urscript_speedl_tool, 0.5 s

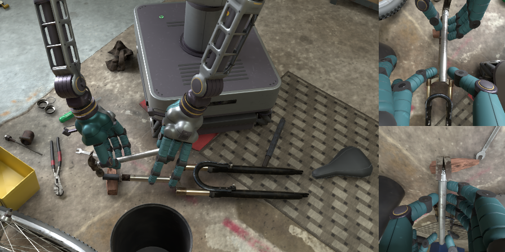R -181 1247 881, 37 92 -14, 2 15 99, 17, tips 0 -23 230, 37 23 234, 0 23 234, -37 22 234. L -17 1180 882, -37 93 -3, -7 0 100, 27, tips 0 30 231, 37 -130 229, 0 -25 234, -37 -130 229. Camera 1402, 5 76 65, 100 -7 0

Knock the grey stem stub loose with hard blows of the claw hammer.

speedl(in_tool([-0.007, -0.010, -0.006, -0.26, 0.07, -0.06]), a=5) # right
rq_move(252) # right
set_thumb([0.000, 0.000, 0.000]) # right
set_index([0.000, 0.000, 0.000]) # right
set_middle([0.000, 0.000, 0.000]) # right
set_ring([0.000, 0.000, 0.000]) # right
speedl(in_tool([-0.009, 0.003, -0.002, 0.08, -0.01, 0.01]), a=5) # left
rq_move(218) # left
set_thumb([0.000, -0.001, 0.002]) # left
set_index([0.000, -0.038, -0.027]) # left
set_middle([0.000, -0.002, -0.001]) # left
set_ring([0.000, -0.039, -0.028]) # left
